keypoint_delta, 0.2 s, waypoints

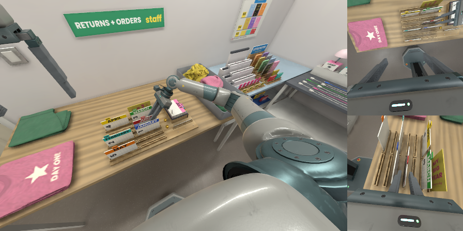R -140 552 477, -55 79 -29, -45 1 89, 26. L -325 183 209, 0 100 0, 89 0 46, 128. Base. Camera 1462, 0 75 66, 100 0 0

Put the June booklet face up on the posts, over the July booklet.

R500505500500500500500500500 L500500500 B500500500
